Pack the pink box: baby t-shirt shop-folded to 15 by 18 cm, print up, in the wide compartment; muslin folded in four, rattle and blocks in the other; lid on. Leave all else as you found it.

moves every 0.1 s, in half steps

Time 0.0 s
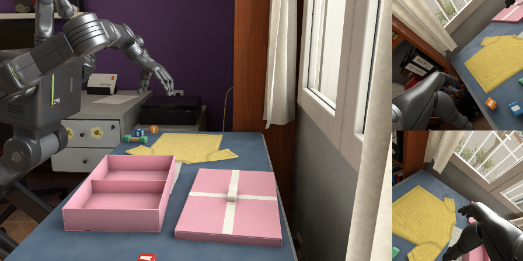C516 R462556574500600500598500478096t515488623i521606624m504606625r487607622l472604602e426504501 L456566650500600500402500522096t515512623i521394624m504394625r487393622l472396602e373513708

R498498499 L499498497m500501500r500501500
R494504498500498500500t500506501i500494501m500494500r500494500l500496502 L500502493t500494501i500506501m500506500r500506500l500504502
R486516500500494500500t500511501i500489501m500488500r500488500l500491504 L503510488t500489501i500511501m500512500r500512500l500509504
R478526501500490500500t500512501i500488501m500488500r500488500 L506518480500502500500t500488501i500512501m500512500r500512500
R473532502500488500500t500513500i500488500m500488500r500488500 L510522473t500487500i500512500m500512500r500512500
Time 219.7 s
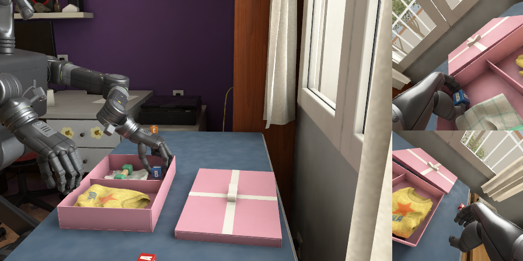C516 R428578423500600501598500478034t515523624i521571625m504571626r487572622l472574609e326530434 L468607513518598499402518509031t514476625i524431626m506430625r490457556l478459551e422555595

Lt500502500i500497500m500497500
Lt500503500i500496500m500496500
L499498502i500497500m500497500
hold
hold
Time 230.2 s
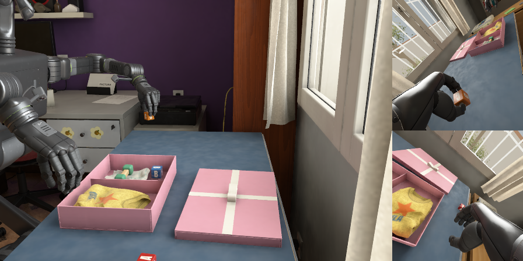C516 R428577423500600501598500478034t515523624i521571625m504571626r487572622l472574609e326531434 L451586615516596479443526578028t515475624i524432625m507432625r490458556l478458551e377541700

B518488500
L502500497502500501500 B531480500
B541473500
B548468501
B550466501
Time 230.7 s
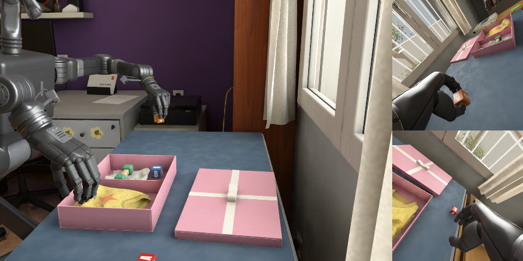C516 R442578409500600501598500478034t515523624i521571625m504571626r487572622l472574609e341531419 L464586601515597479443526578028t515475624i524432625m507432625r490458556l478458551e391541686

B548468500
B542472500
B531479500
R495490508498500499500 B520487500
hold
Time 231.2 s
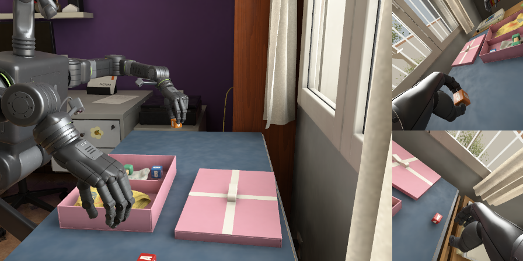C516 R459578391500600501598500478034t515523624i521571625m504571626r487572622l472574609e356531402 L481586583515597480443525578028t515475624i524432625m507432625r490458556l478458551e406541669

hold
hold
hold
hold
hold
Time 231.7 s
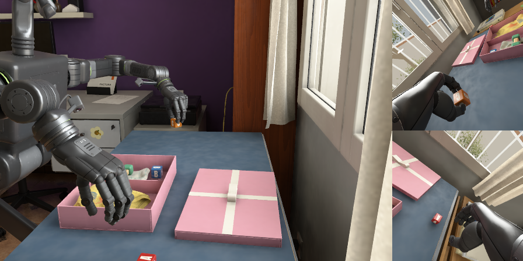C516 R458577392500600500598500478034t515523624i521571625m504571626r487572622l472574609e357531402 L481586584515597479443526578028t515475624i524432625m507432625r490458556l478458551e407541669

hold
hold
hold
Rt500498500i500503501m500501500
Rt500489501i501513502m500507501r500493497l501497500
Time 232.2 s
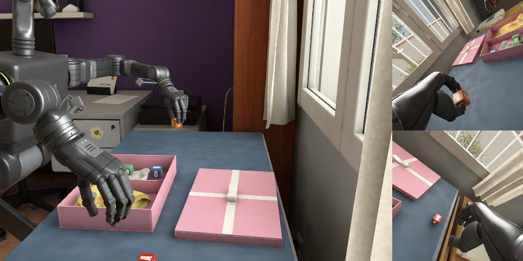C516 R459577392500600500598500478035t515522624i521572626m504572626r487572622l472574609e357531402 L481586584515597479443526578028t515475624i524432625m507432625r490458556l478458551e407541669

Rt500477501i501521501m501519501r501476482l503483494
Rt500471499i502527498m502528500r502469462l506468477
Rt500476497i502519498m502526499r502479455l505470460
Ri501511498m501516498r502492467l502484461
Ri501505499r501499485l501497479
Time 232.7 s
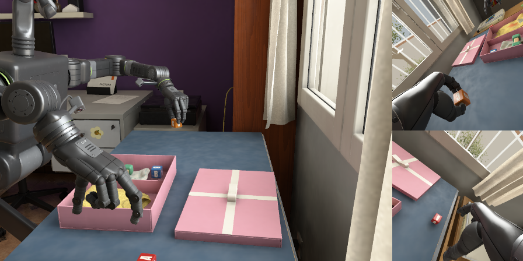C516 R459577392500600500598500478096t515489623i524603625m506604626r490540574l478538570e357531402 L481586584515597479443526578028t515475624i524432625m507432625r490458556l478458551e407541669

Rr500500496l501500493
Rm500501500r500501496l501501496
Rt500508501i500495501m500497500l500501496 L498498499
R501500503t500514501i500489501m500491500 L496498491500498500500
R505500503499500497500t500516501i500487500m500488500 L494498480500494500500
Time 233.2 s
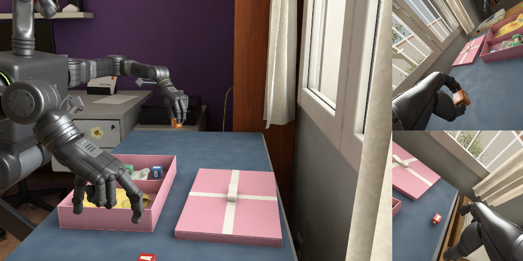C516 R459577392500600500598500478091t515495624i524600626m506602625r490540566l479539560e357531402 L481586583515597480442526578028t515475624i524432625m507432625r490458556l478458551e407541669

R510502506t500514500i500488500m500487500 L491500466500488500500
R514502509499500494500t500514500i500488500m500488500 L488500452500484500500
R517504511498500492500t500506500i500488500m500488500 L483500437500480500500
R519506512498500492500t500505500i500495500m500490500 L481498429500478500500
R519508512498500492500i500496500m500495500 L481496424500476500500
